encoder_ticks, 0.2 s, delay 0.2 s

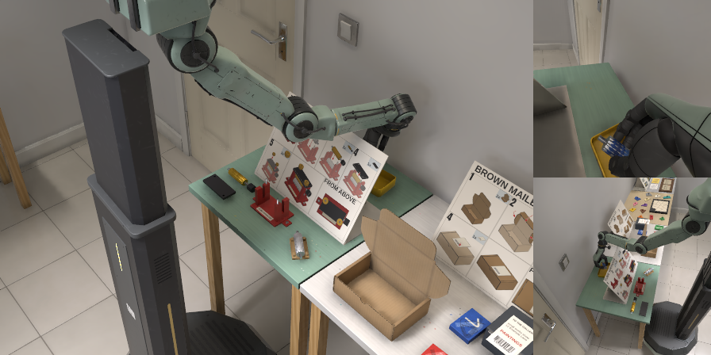R joints 14 37 49 26 -86 -54, 662 -46 99, -37 2 -93, 68 69 -26, 20, tips 19 35 148, 30 74 149, 8 74 150, -13 52 67. Torso joints 784. Base. Camera -584 -1191 1479, 45 60 -66, 80 -60 0
2207,2473,2604,2345,1065,1436,20,19,35,148,30,74,149,8,74,150,-13,52,67,784,0,0,2048

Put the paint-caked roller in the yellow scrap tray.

2206,2497,2504,2348,1144,1415,6,21,53,143,29,66,147,7,65,146,-13,52,67,784,0,0,2048
